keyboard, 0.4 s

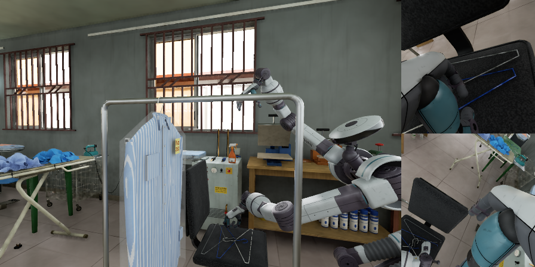R 345 -135 1443, 12 99 -4, -96 13 25, 119, tips 21 -14 152, 30 130 154, 6 130 155. L 236 750 1456, 0 100 0, 98 0 22, 9, tips 24 -37 133, 26 -80 135, 8 -54 92. Camera 1247, 0 4 100, 100 -1 0

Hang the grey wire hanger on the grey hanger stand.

L> a51 f3 s21
